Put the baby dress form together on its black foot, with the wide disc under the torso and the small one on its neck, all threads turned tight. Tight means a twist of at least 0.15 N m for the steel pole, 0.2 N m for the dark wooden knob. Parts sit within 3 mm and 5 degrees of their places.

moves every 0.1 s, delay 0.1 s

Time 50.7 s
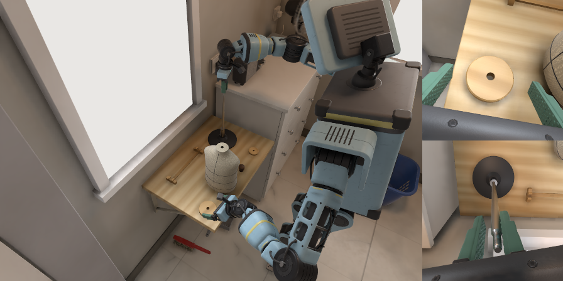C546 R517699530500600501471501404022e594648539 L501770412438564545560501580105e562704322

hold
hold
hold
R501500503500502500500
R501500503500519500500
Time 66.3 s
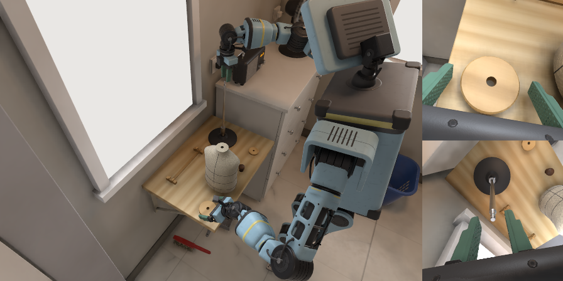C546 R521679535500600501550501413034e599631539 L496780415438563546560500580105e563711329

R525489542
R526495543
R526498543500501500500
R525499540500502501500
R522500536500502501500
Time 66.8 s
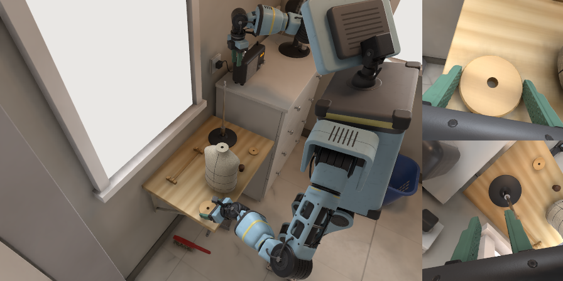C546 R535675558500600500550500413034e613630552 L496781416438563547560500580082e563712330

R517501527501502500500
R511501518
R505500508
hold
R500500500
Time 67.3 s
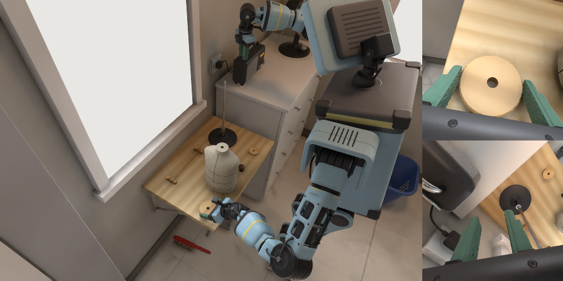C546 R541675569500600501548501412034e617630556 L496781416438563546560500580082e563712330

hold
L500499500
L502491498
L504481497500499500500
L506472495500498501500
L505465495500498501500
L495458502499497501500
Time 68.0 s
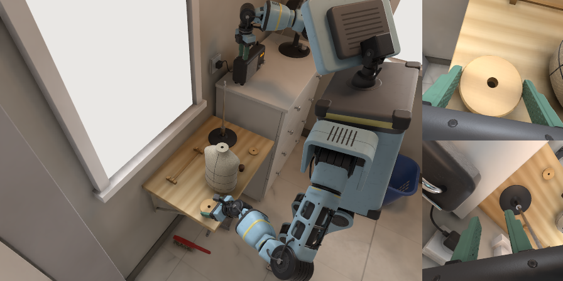C546 R541675569500600501548501412034e617630556 L498771414437563545558500581082e561705324

L484455510499497501500e483487500
L479454514500496501500
L479453516500496501500
L482452518500496502500
L484452520500497502500
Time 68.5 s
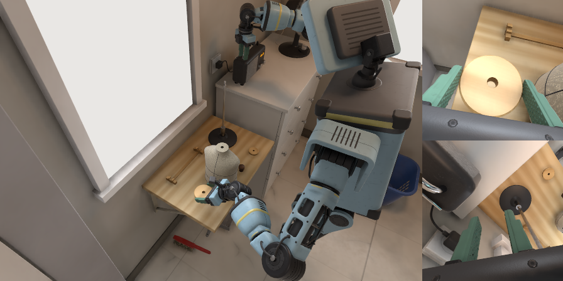C546 R541675569500600501548501412034e617630556 L490746420433562540552502585082e551700327

L487454524
L491455527
L495457532501500501500
L498459535501501501500
L502463539501502500500e480512541
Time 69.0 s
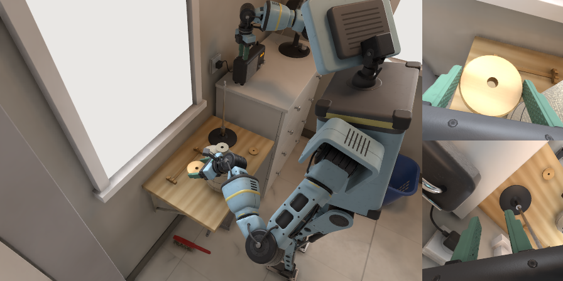C546 R541675569500600501548501412034e617630556 L485719437431561539551502586082e539702342

L506466542501503500500e481511545
L509470544500504501500e482508547
L511472545500505501500
L513475546500505500500
L514476547500505500500
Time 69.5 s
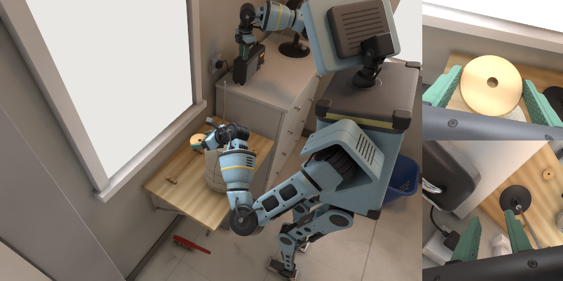C546 R541675569500600501548501412034e617630556 L490704458433560544557502582082e529705368

L515477547500505500500
L516477546500505499500
L517477546500505499500e495491550
L518477546500505499500e498489549
L519476546501506499500e499485547
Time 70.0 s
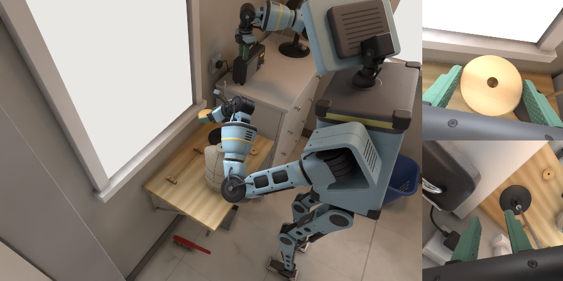C546 R541675569500600501548501412034e617630556 L500690487439561550565502576082e525700396

L518475544501506499500e501482544
L517478541500505498500e503482541
L516479538500505498500e505481537
L513484529500504499500
L509489519500503499500
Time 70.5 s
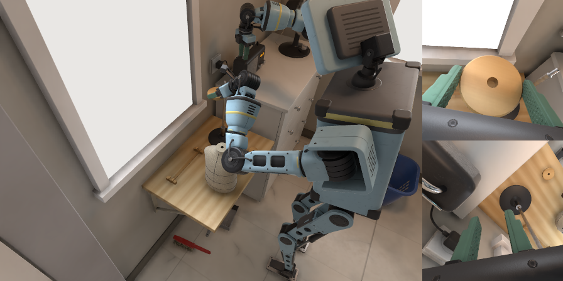C546 R541675569500600501548501412034e617630556 L508679507446563556571500570082e527690417

L505495509
L501498502
hold
hold
L503500510
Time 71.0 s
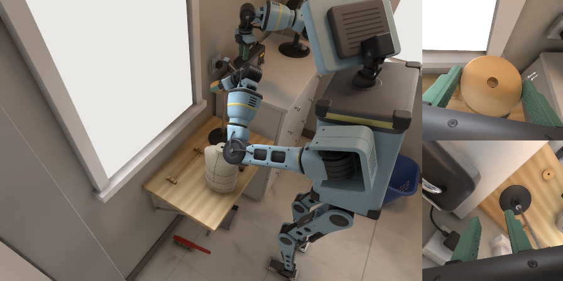C546 R541675569500600501548501412034e617630556 L510677510447563556573499569082e528689419

L506501521
L508501526
L508501527
L508501527
L508501527500500501500
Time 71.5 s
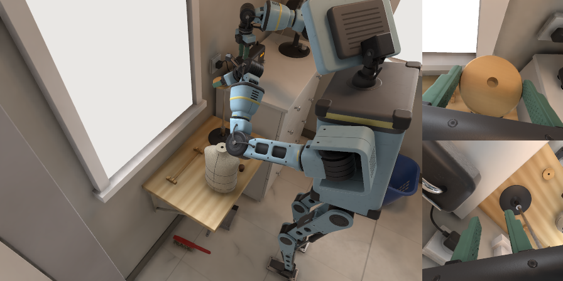C546 R541675569500600501548501412034e617630556 L513678522447564556573499569082e532685429

L508501525
L507504520
L504508511
L501511503
L500514500
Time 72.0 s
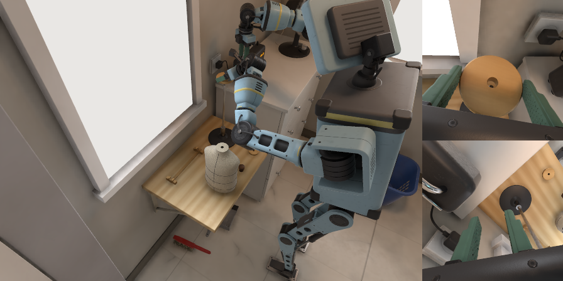C546 R541675569500600501548501412034e617630556 L517681533447563556572500569082e536684435

L500516500e503513497
L500520500
L500524500
L500530500
L500536499
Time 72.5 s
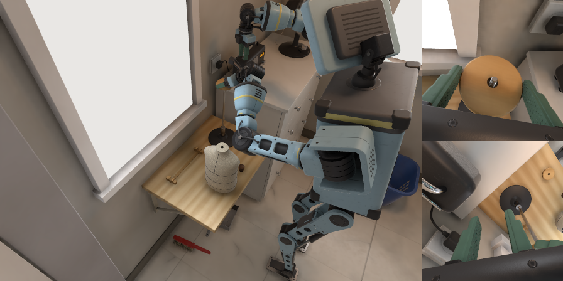C546 R541675569500600501548501412034e617630556 L517692533447563556573500569082e538691432

L499541499
L499544500
L500547499
L500547499
L500546499
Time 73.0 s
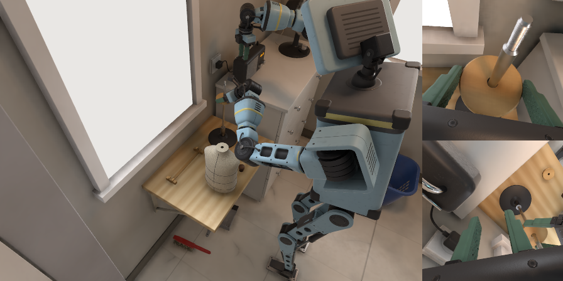C546 R541675569500600501548501412034e617630556 L517716533447563556573500569082e541702427

L500547499
L499547499e513517496
L499547499
L500546499
L499545499
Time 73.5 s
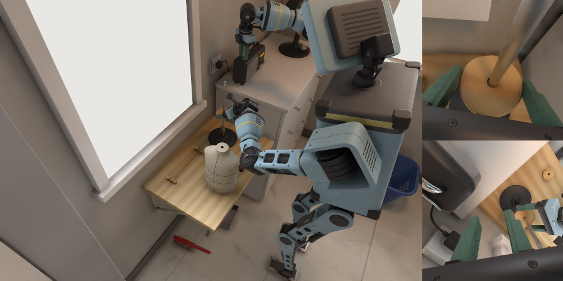C546 R541675569500600501548501412034e617630556 L516742533447563556573499569082e548710425

L499538499
L500529499
L499519499
L499511499
hold
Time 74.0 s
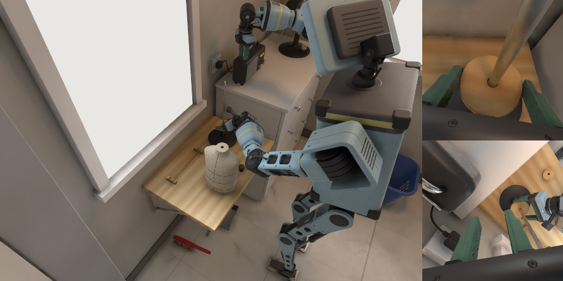C546 R541675569500600501548501412034e617630556 L516758533447563557573499569082e552713426

L499501499
hold
hold
L500500500500500500500
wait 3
L500500500500500500523
hold
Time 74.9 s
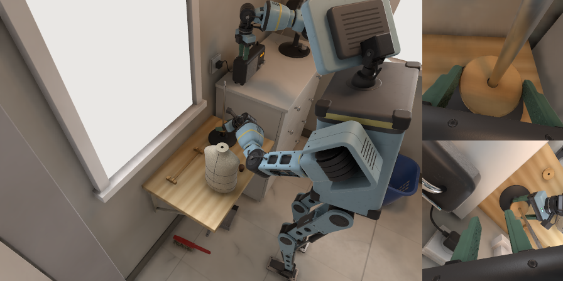C546 R541675569500600501548501412034e617630556 L517759533447563557573499569092e552713426

hold
hold
hold
hold
L506493493499498499500
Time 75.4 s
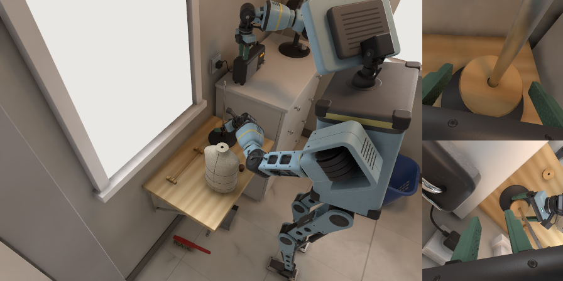C546 R541675569500600501548501412034e617630556 L516759533447563557573499569105e552713426

R500500498500499500503 L512486485498497498500
R501502488499492499500 L512478477497497498500
R501505477499483498505 L509471472497497498500
R501508465498474497500 L499466469497496497500
R502510455498467496505 L488464467496495496500
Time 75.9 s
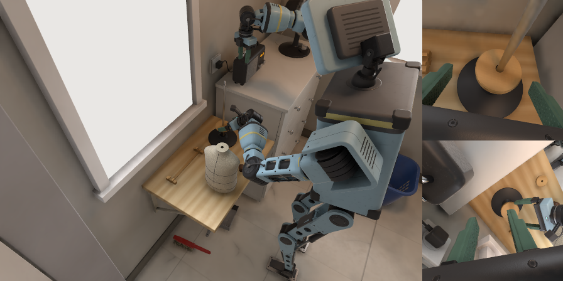C546 R542677557504600500572497431045e617631556 L520743518446568550568499574105e546715416

R502511450498463496500 L481464465496494495500
R501512449498461497504 L479467463496493494500
R500513450499461498500 L478469462496493494500
R498514450500461500505 L477472461496494495500
R496515451500460501500 L476475458497494495500e486493477
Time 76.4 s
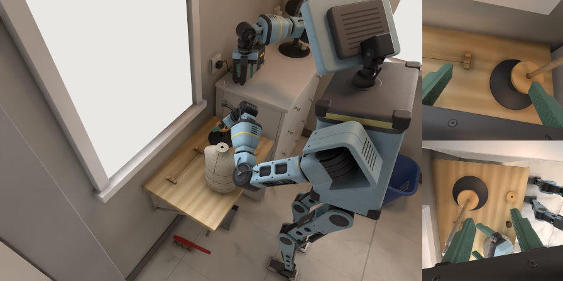C546 R542684532507600503599493491054e612633553 L510727500448576540560499580105e536710405

R494516451501460502505 L475477456498493494500
R491516451502461503500 L476482455499493494500
R489517452502463504505 L477486454499492495500
R487517452502465506500e481503482 L477491452499492495500
R485516453503466507504 L478495451500492495500
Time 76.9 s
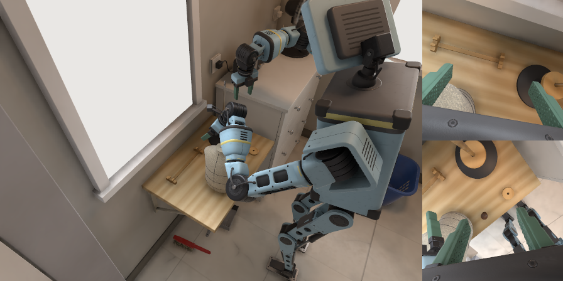C546 R536693504497600509580497561064e601635544 L497718475451582531548495588105e529707389

R483516453504469508500 L481499450500492495500
R482515452504472509505 L482501449500492495500e503499463
R482515453503474510500 L483506449500492495500
R481515453503477510505 L486509449499492495500
R480515452503480511500 L489514449498492495500
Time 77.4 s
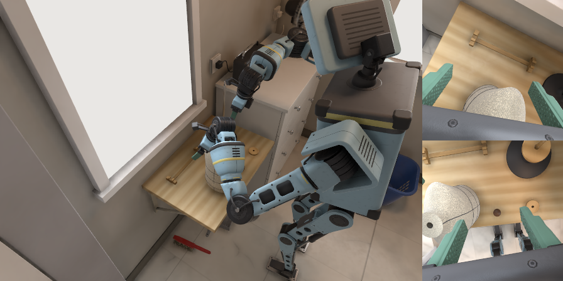C546 R526702478475596510537500593078e590639531 L487720447455586524534491594105e530707367

R480513452503483511504 L491517450498493496500
R482511455503486510500 L494521450497494496500e514498462
R483509459502488510500 L497523451496494495500e516497464
R487507469501492508500 L499525452496495495500e516494465
R491504480501495505500 L500526453496495496500
